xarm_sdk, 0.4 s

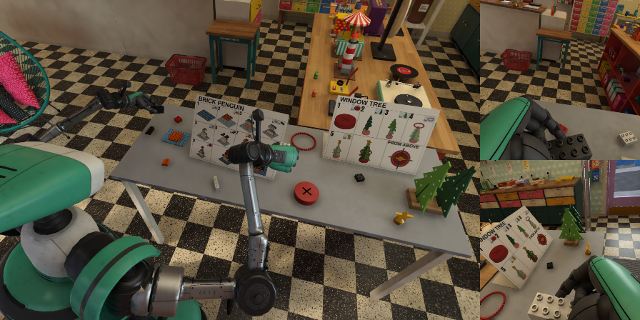R 605 -353 337, 67 24 -70, 34 -94 0, 14, tips 15 26 124, 15 65 125, 7 43 67, -10 40 61, -19 36 57. L 663 315 194, 43 -55 -72, -78 -63 2, 15, tips 15 -25 124, 16 -65 125, 7 -44 68, -9 -40 60, -20 -38 56. Base. Camera 59 -522 929, 56 34 -75, 53 -85 1
right.set_servo_cartesian([605.3, -352.5, 336.5, 179.6, -45.5, 20.1])
right.set_gripper_position(122)
right.move_thumb(14.8, 25.6, 124.1)
right.move_index(14.9, 65.5, 125.0)
right.move_middle(6.7, 43.3, 67.3)
right.move_ring(-9.6, 40.0, 60.8)
right.move_little(-19.4, 36.3, 56.8)
left.set_servo_cartesian([663.4, 315.4, 194.4, 178.7, -44.2, -50.3])
left.set_gripper_position(129)
left.move_thumb(14.9, -24.7, 124.3)
left.move_index(15.6, -64.6, 124.9)
left.move_middle(6.6, -43.9, 67.7)
left.move_ring(-9.3, -40.0, 60.2)
left.move_little(-19.7, -37.6, 55.8)
base.move(0.0, 0.0, 0.0)

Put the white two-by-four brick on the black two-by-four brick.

right.set_servo_cartesian([605.4, -352.4, 336.6, 179.6, -45.5, 20.1])
right.set_gripper_position(0)
right.move_thumb(18.8, 57.1, 112.2)
right.move_index(20.7, 34.0, 111.8)
right.move_middle(6.6, 43.4, 67.2)
right.move_ring(-9.8, 40.2, 60.2)
right.move_little(-18.8, 36.7, 56.4)
left.set_servo_cartesian([691.0, 300.3, 126.0, 178.5, -44.1, -66.7])
left.set_gripper_position(0)
left.move_thumb(18.3, -57.5, 112.1)
left.move_index(20.8, -34.3, 110.9)
left.move_middle(6.6, -43.9, 67.6)
left.move_ring(-9.5, -40.2, 60.0)
left.move_little(-19.1, -37.5, 56.0)
